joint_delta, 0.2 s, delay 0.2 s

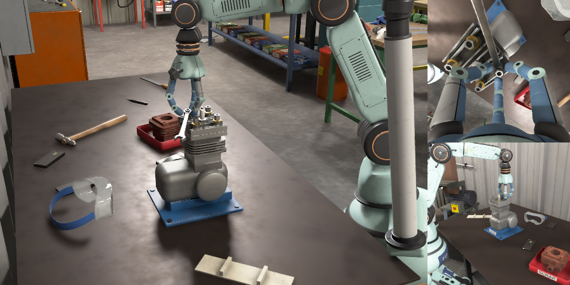R joints -15 10 80 2 79 44, 459 133 261, -1 8 -100, 87 -50 -5, 26, tips 0 -21 146, 19 11 146, -18 10 146. Torso joints 207. Base. Camera -22 1242 711, 32 -86 -41, -94 -34 0

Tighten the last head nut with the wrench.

R498499478499524498508t500493501i506503501m494504501 B500500500
